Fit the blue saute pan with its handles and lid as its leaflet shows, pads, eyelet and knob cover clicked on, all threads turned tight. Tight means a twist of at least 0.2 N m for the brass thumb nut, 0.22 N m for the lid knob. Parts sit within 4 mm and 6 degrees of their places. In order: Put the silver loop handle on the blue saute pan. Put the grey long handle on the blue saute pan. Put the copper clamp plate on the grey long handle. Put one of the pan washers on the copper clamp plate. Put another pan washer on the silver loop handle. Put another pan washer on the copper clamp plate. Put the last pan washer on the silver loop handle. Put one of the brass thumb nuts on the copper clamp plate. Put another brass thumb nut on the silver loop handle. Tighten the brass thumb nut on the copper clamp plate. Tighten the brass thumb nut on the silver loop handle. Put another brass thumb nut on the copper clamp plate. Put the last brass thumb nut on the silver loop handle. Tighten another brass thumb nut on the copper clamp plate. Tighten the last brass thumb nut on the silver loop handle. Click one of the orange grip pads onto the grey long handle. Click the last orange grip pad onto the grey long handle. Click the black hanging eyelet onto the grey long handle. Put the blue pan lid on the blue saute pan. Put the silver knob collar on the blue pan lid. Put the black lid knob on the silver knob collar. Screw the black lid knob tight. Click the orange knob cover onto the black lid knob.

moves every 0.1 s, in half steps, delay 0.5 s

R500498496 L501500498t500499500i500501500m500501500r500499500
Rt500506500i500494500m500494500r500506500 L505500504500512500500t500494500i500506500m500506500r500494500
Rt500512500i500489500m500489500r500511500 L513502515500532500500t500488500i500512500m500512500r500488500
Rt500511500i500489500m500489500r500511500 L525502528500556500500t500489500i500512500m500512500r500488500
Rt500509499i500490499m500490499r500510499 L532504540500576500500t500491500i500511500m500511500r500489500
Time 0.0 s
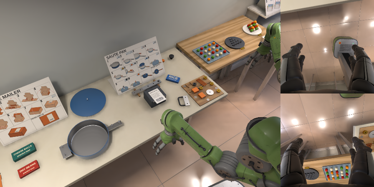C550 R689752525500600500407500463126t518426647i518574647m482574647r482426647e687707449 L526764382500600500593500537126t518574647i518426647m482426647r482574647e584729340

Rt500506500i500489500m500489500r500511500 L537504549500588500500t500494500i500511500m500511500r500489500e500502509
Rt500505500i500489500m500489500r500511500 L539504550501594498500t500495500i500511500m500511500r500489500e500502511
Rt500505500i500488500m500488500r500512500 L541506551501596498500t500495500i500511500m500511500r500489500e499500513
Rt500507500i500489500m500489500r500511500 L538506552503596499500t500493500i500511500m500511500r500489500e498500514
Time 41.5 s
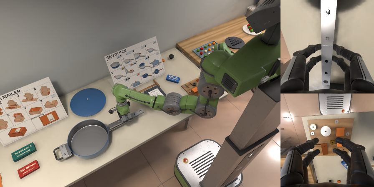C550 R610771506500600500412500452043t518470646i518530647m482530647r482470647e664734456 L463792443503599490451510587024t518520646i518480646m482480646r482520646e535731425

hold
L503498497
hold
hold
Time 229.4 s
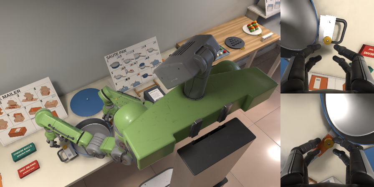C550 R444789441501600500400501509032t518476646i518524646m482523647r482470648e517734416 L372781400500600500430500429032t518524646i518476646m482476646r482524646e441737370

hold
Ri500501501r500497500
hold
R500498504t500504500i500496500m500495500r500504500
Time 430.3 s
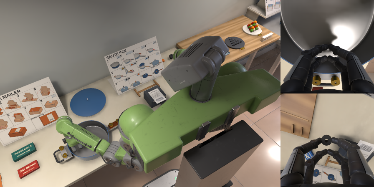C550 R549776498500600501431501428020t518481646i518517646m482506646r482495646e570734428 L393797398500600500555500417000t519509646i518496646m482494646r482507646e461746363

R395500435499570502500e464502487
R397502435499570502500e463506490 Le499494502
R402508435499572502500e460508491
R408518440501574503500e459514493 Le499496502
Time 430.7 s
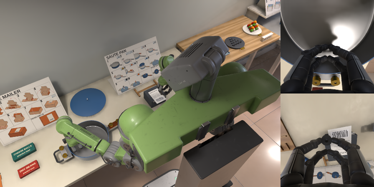C550 R527776485501600500404501471020t518481646i518517646m482506646r482495646e564736421 L393797398500600500555500417000t519509646i518496646m482494646r482507646e461746363

R420530448501570503500
R445538465498558504500
R471540481498544504500
R491530492501526503500
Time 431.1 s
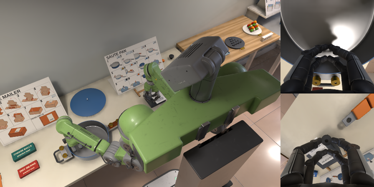C550 R505776471501600500402501521020t518481646i518517646m482506646r482495646e556736418 L393797398500600500555500417000t519509646i518496646m482494646r482507646e461746363

R500512496
R503504499 Lm500503498
hold
Lm500503499
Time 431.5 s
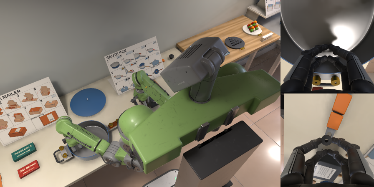C550 R490783462501600500422501563020t518481646i518517646m482506646r482495646e549740417 L393797398500600500555500417000t519509646i518496646m482494646r482507646e461745363

Rt500515494i500481493
hold
hold
hold
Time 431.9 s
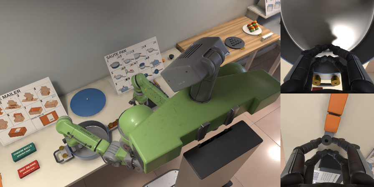C550 R489786462500600500427500568020t518481646i518517646m482506646r482495646e549743416 L393797398500600500555500417000t519509646i518496646m482494645r482507646e461745363

hold
R504498500
hold
R504500500
hold
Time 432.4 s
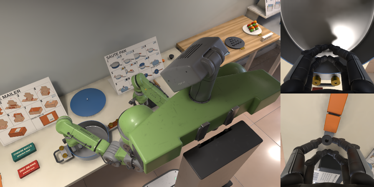C550 R489786462500600500427500568020t518481646i518518646m482506646r482495646e549743416 L393797398500600500555500417000t519509646i518496646m482494646r482507646e461745363

hold
R503504503 L504510506
R501510507497500501500 L504520511
R501508507 L502522510
L501520507
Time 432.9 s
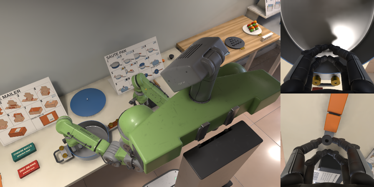C550 R489786462500600500427500568020t518481646i518518646m482506646r482495646e549743416 L393797398500600500555500417000t519509646i518496646m482494646r482507646e461745363

L503518503
L504518500t500491497i500511495m500511495r500488495
L504520500t500480490i500527483m500527483r500472483
Lt500470481i500539468m500540469r500459469
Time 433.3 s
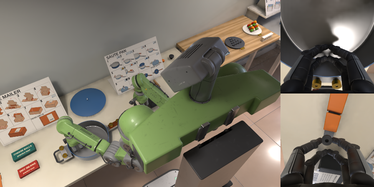C550 R489788463500600500427500568020t518481646i518518646m482506646r482495646e549743417 L393800399500600500555500417000t519509646i518496646m482494646r482507646e461746363

Lt500469480i500539467m500540467r500459467
Lm500539469r500459468
Lt500470481i500538468
Lm500539469
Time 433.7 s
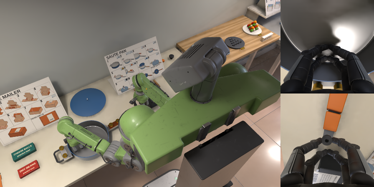C550 R490788463500600499427500568020t518481646i518518646m482506646r482495646e548743417 L393801400499600500555501417000t519509646i518496646m482495646r482507646e460746364

R497502503 Li500539468m500540469r500458468
R494502504
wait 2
R499504502 Lt500469481
R497508501501500498500
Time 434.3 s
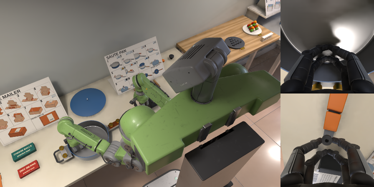C550 R490788463499600499427500568020t518481646i518518646m482506646r482495646e548743417 L393802400500600500555500417000t519508645i518499645m482497644r482506645e460746364

R496514500
R496518500
R497518503
R498510504502500501500
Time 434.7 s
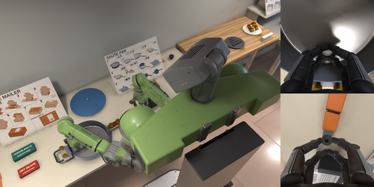C550 R489788463500600499427500568020t518481646i518518646m482506646r482495646e548743418 L393802400500600500555500417000t519508645i518499645m482497645r482506645e460746364

R499506502
hold
Lm500540468
hold
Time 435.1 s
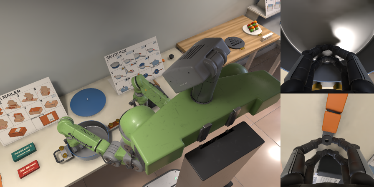C550 R489791463500600500427500568020t518481646i518518646m482506646r482495646e548744417 L393802400500600500555500417000t519508645i518499645m482497645r482506645e460746364

R498504504
R496504505
R495504502
R496504500
